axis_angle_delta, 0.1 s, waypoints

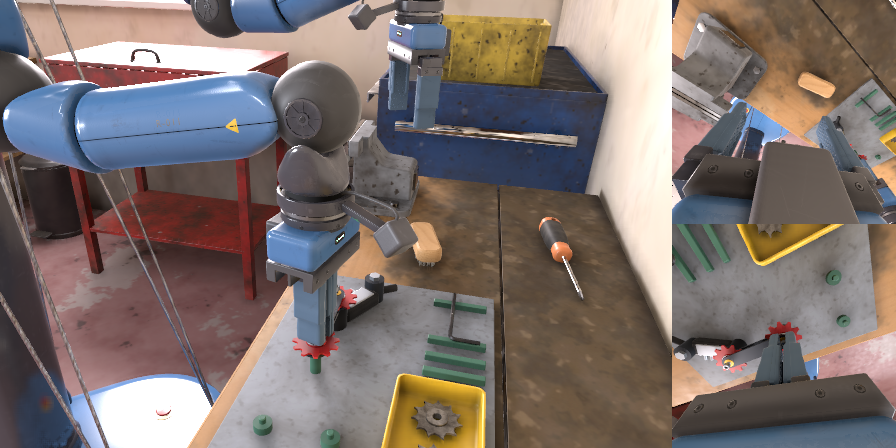R 460 -299 866, 0 0 -100, -43 -90 0, 7. L 575 47 1002, 0 0 -100, 29 -96 0, 94. Base. Camera 491 -739 1202, -3 89 -45, 100 4 2

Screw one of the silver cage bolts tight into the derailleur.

right position: 0.0 0.0 0.1; rotation: 0.00 0.00 -1.00 31.2; gripper: 0.0
left position: 0.0 0.0 0.0
base: 0.0 0.0 0.0
